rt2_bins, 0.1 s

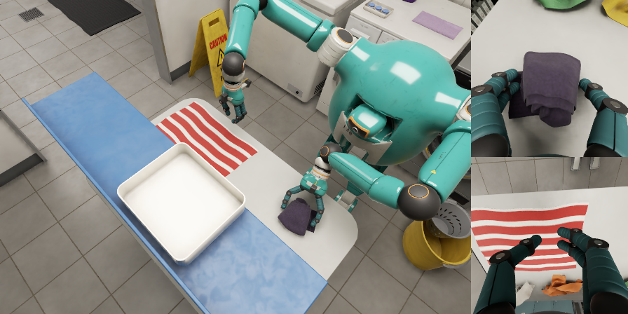R 393 -395 973, 0 0 -100, 1 100 0, 24, tips 0 -21 145, 12 20 147, -12 20 147. L 468 8 846, 70 15 -70, 20 -98 0, 97, tips 0 57 146, 12 -57 147, -12 -56 147. Base. Camera 929 112 1809, -41 -37 -83, -69 72 2

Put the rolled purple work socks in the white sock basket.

0 128 128 128 128 128 128 206 128 128 128 128 128 128 128 128 128 128 128 128 128 128 128 71 128 126 128 128 129 128 128 129 128 128 128 128
